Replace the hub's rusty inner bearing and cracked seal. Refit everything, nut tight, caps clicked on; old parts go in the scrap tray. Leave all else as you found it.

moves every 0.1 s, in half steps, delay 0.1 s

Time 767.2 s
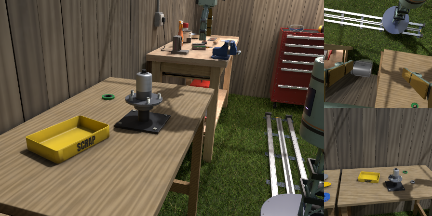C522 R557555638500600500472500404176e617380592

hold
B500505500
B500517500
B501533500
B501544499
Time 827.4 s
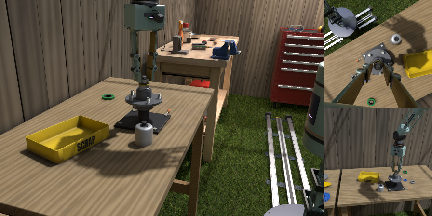C522 R483571506500600500414500450041e565401510

R500500500500584500500
R500500500500582500500
R500500500500582500500
R500500500500582500500
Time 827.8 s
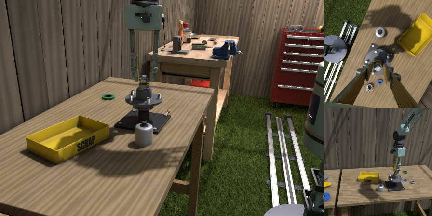C522 R483571506500600500400500509041e565401510

R500500500500584500500
R500500500500568500500
R500500500500534500500
R500500500500508500500
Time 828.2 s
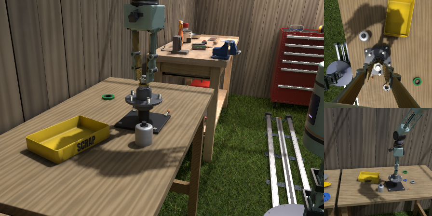C522 R483571506500600500419500559041e565401510

hold
hold
R500500500500500500460
hold
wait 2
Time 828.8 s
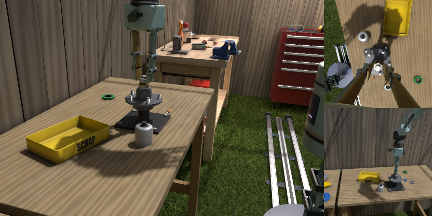C522 R483571506500600500420500559041e565401510

hold
hold
R500500500500484500500
R500500500500452500500
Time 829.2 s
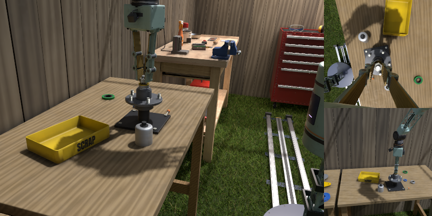C522 R483571506500600500419500559029e565401510

R500500500500426500500
R500500500500418500500
R500500500500416500500
R500500500500416500500
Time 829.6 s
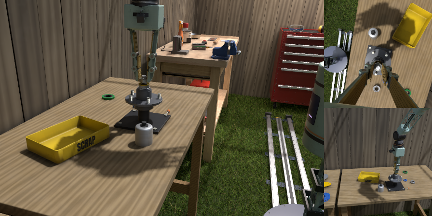C522 R483571506500600500401500517029e565401510

R500500500500418500500
R500500500500418500500
R500500500500416500500
R500500500500416500500
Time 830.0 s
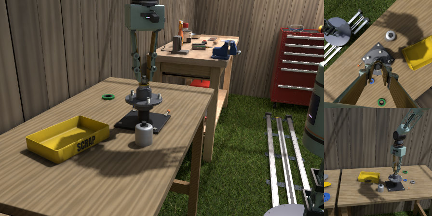C522 R483571506500600500407500464029e565401510

R500500500500418500500
R500500500500418500500
R500500500500416500500
R500500500500416500500
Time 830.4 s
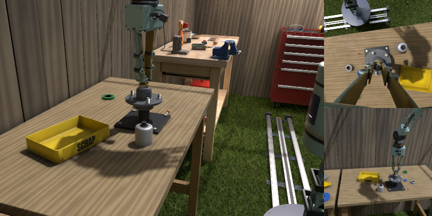C522 R483571506500600500452500412029e565401510

R500500500500418500500
R500500500500418500500
R500500500500418500500
R500500500500416500500
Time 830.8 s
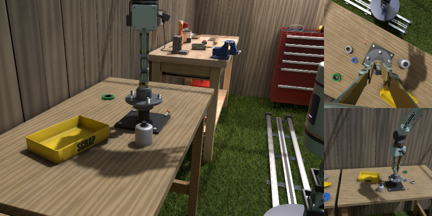C522 R483571506500600500512500401029e565401510

R500500500500416500500
R500500500500416500500
R500500500500418500500
R500500500500418500500
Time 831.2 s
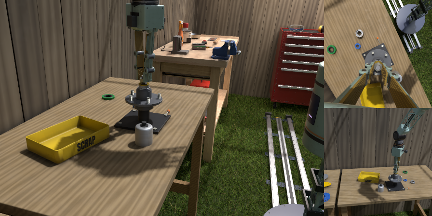C522 R483571506500600500567500426029e565401510

R500500500500416500500
R500500500500416500500
R500500500500418500500
R500500500500416500500
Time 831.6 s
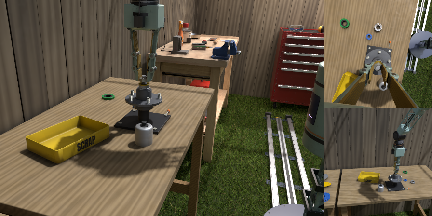C522 R483571506500600500598500479029e565401510

R500500500500416500500
R500500500500418500500
R500500500500418500500
R500500500500416500500
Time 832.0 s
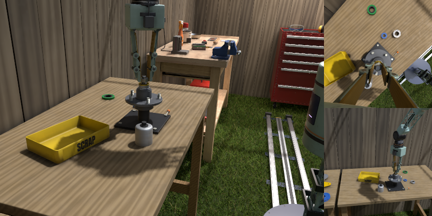C522 R483571506500600500595500533029e565401510

R500500500500416500500
R500500500500418500500
R500500500500418500500
R500500500500416500500
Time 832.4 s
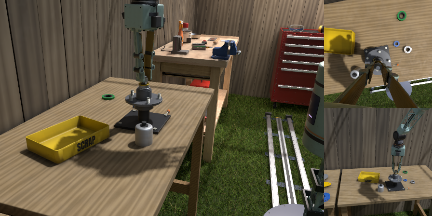C522 R483571506500600500552500585029e565401510

R500500500500438500500
R500500500500472500500
hold
hold
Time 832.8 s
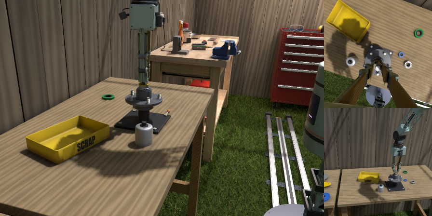C522 R483571506500600500511500599029e565401510

R500500500500500500512
hold
hold
hold
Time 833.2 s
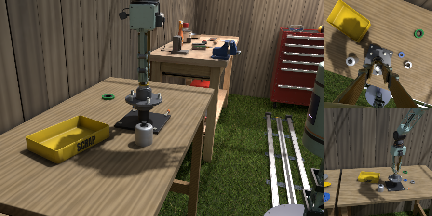C522 R483571506500600500511500599038e565401510

R500500500500508500500
R500500500500538500500
R500500500500568500500
R500500500500582500500
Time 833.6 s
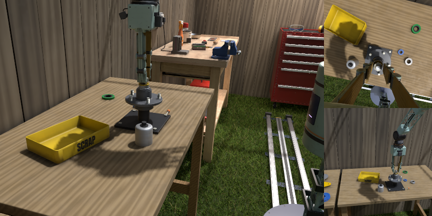C522 R483571506500600500522500598041e565401510

R500500500500584500500
R500500500500582500500
R500500500500584500500
R500500500500584500500
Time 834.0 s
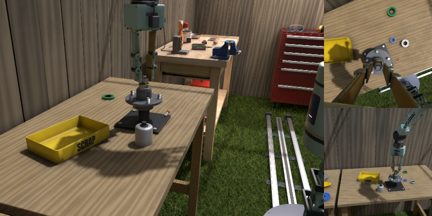C522 R483571506500600500579500561041e565401510

R500500500500584500500
R500500500500582500500
R500500500500582500500
R500500500500582500500
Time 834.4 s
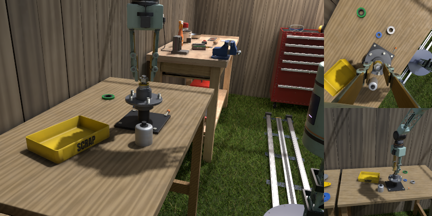C522 R483571506500600500600500503041e565401510

R500500500500582500500
R500500500500584500500
R500500500500584500500
R500500500500582500500
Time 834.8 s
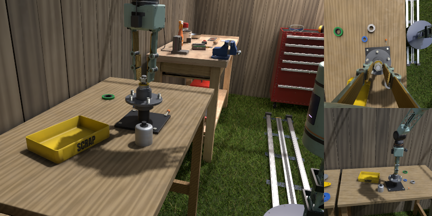C522 R483571506500600500587500451041e565401510

R500500500500582500500
R500500500500584500500
R500500500500584500500
R500500500500582500500
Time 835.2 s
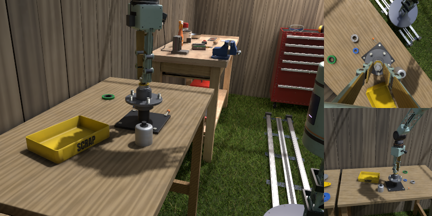C522 R483571506500600500536500407041e565401510

R500500500500582500500
R500500500500584500500
R500500500498584499500
R500500500498582499500
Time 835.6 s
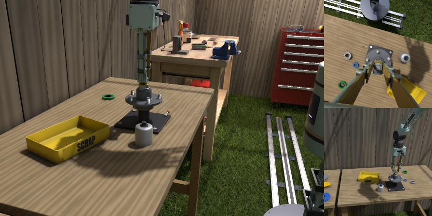C522 R483571506500600500475500403041e565401510

R500500500500582500500
R501500498500582500500
R500500500500584500500
R499500502500584500500
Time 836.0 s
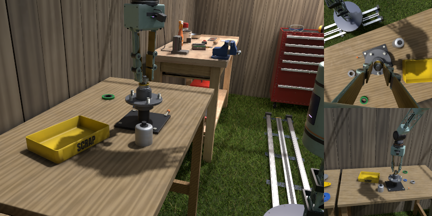C522 R484571506500600500424500435041e565401510

R500500500500584500500
R501500498500582500500
R500500500500582500500
R500500500500582500500
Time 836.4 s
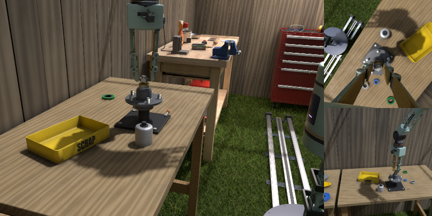C522 R483571506500600500401500484041e565401510

R500500500500584500500
R500500500500584500500
R500500500500570500500
R500500500500538500500
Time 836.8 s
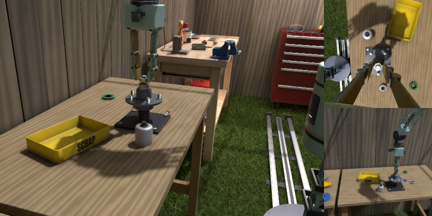C522 R483571506500600500414500551041e565401510

hold
hold
R500500500500498500460
hold
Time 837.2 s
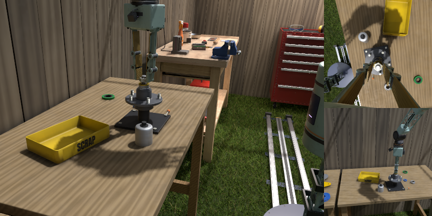C522 R483571506500600500420500559041e565401510

hold
hold
hold
hold
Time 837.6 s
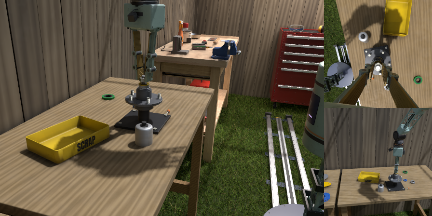C522 R483571506500600500419500559029e565401510

R500500500500498500500
R500500500500472500500
R500500500500440500500
R500500500500422500500
R500500500500416500500
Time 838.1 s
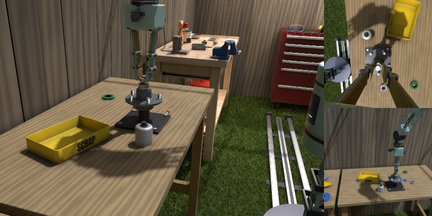C522 R483571506500600500409500541029e565401510

R500500500500416500500
R500500500500416500500
R500500500500416500500
R500500500500418500500
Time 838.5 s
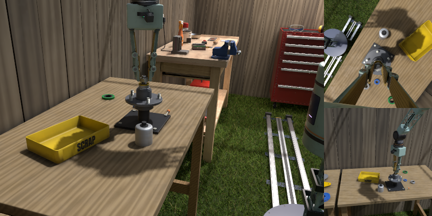C522 R483571506500600500402500480029e565401510

R500500500500418500500
R500500500500416500500
R500500500500416500500
R500500500500416500500
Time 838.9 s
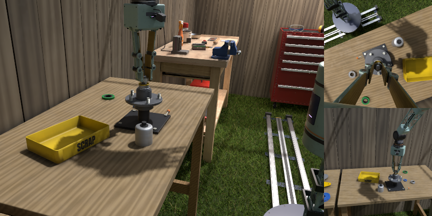C522 R483571506500600500432500427029e565401510

R500500500500418500500
R500500500500418500500
R500500500500416500500
R500500500500416500500
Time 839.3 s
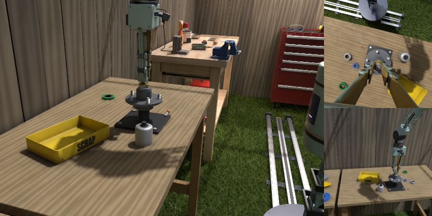C522 R483571506500600500487500401029e565401510

R500500500500416500500
R500500500500416500500
R500500500500416500500
R500500500500418500500
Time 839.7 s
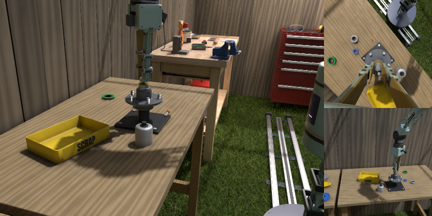C522 R483571506500600500541500409029e565401510

R500500500500418500500
R500500500500416500500
R500500500500416500500
R500500500500416500500
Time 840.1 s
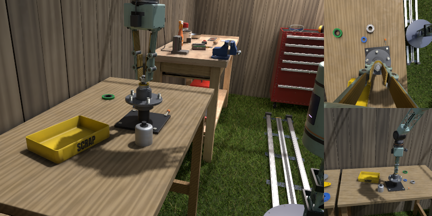C522 R483571506500600500590500456029e565401510

R500500500500416500500
R500500500500418500500
R500500500500418500500
R500500500500416500500
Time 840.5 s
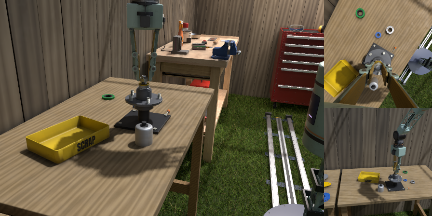C522 R483571506500600500600500509029e565401510

R500500500500416500500
R500500500500416500500
R500500500500416500500
R500500500500418500500
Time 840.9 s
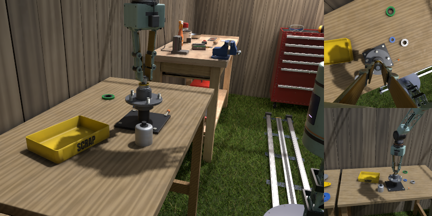C522 R483571506500600500576500565029e565401510

R500500500500424500500
R500498500500442500500
R500496500500462500500
R500498500500482500500
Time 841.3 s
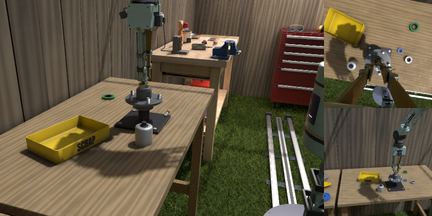C522 R483570506500600500524500597029e565401510

hold
hold
hold
R500474500
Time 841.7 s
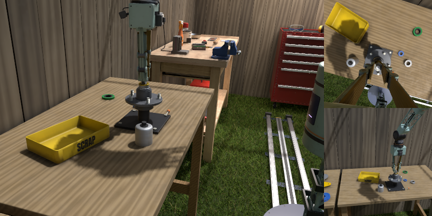C522 R483570506500600500516500599029e565401510

R499450502
R493442512500506500500
R483460529500510500500
R467498552499514497500
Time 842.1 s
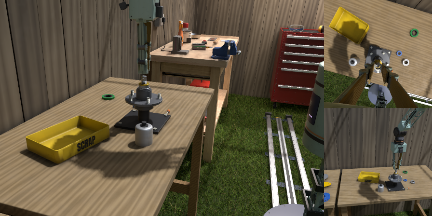C522 R483562507499600500518500598029e569397511

R455532573498514499500
R450556582500514500500
R450562584501514503500
R450560584502514504500
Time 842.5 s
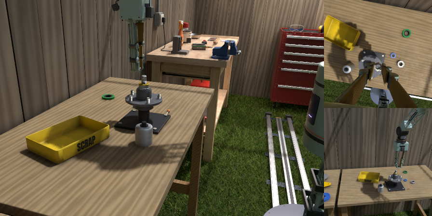C522 R475566520502600499527501596029e562404519

R449564583502514504500
R450564582502512504500
R453568579504512505500
R458578571504514505500
